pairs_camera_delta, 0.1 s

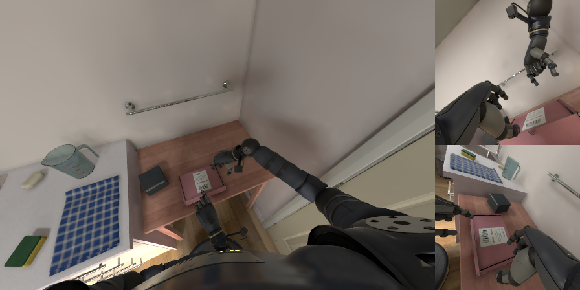R 16 128 717, -5 71 70, -94 -28 21, 40, tips 15 9 124, 15 84 125, 7 44 74, -10 40 66, -22 39 59. L -55 243 662, -33 -32 89, 30 86 42, 39, tips 15 -9 125, 15 -84 125, 6 -44 74, -10 -41 66, -21 -39 60. Base. Head -10 52. Camera 810, 0 -62 -79

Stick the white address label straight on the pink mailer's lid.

R: position x=-1 y=+0 z=-1 rotation rx=+0.1 ry=+0.0 rz=+0.0 grip=+1 thumb thumb_x=+0 thumb_y=-1 thumb_z=+0 index index_x=+0 index_y=+0 index_z=+0 middle middle_x=+0 middle_y=+0 middle_z=+0 ring ring_x=+0 ring_y=+0 ring_z=-1 little little_x=+0 little_y=+0 little_z=+0 | L: position x=-23 y=-4 z=-25 rotation rx=+0.2 ry=+0.0 rz=+0.0 index index_x=+0 index_y=+0 index_z=+0 middle middle_x=+0 middle_y=+0 middle_z=+0 little little_x=+0 little_y=+0 little_z=+0 | base forward=+0 left=+0 turn_left=+0.0
